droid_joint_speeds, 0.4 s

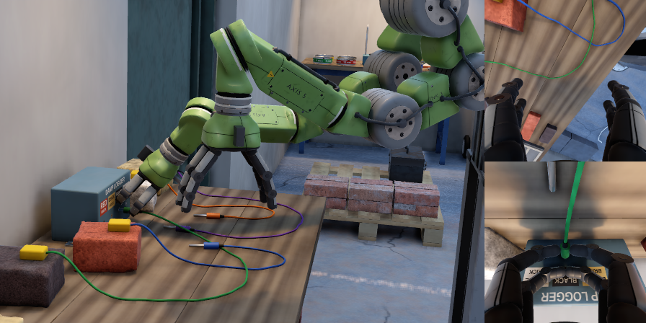R joints -34 13 37 45 138 74 106, 651 81 47, 62 1 -79, -2 100 0, 11, tips 19 -13 131, 18 14 131, -18 7 131, -18 -7 131. L joints 30 -37 92 64 107 164 105, 383 366 166, 3 -1 -100, -88 -47 -2, 126, tips 18 74 147, 18 -74 147, -18 -74 147, -18 74 147. Torso joints 736. Base. Camera 169 1551 516, 16 -96 -23, -98 -17 4

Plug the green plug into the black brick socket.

[-0.10, -0.26, 0.01, 0.24, -0.19, -0.19, 0.29, 0.86, 0.000, -0.005, 0.000, 0.000, 0.010, 0.000, 0.000, 0.021, 0.001, 0.000, -0.023, 0.001, 0.00, -0.01, 0.01, 0.01, 0.00, 0.00, 0.00, 0.00, 0.000, 0.000, 0.000, 0.000, 0.000, 0.000, 0.000, 0.000, 0.000, 0.000, 0.000, 0.000, 0.000, 0.000, 0.000, 0.000]
